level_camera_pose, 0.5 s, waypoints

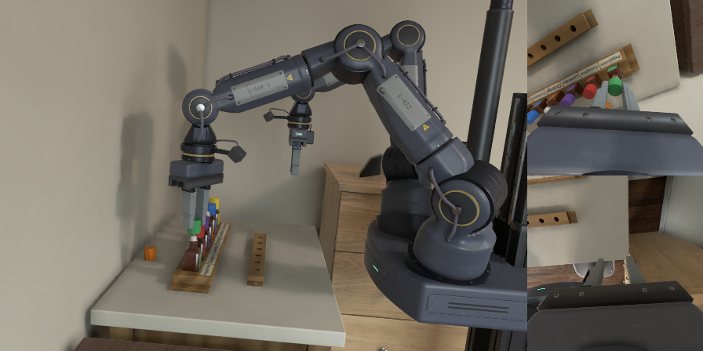R 106 210 1358, 0 100 0, 3 0 100, 40. L -115 261 923, 0 100 0, -53 0 -85, 25. Base. Camera 383, 1 17 99, 100 -8 0
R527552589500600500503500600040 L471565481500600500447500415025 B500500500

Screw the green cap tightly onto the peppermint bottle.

L471567480500600500447500415015
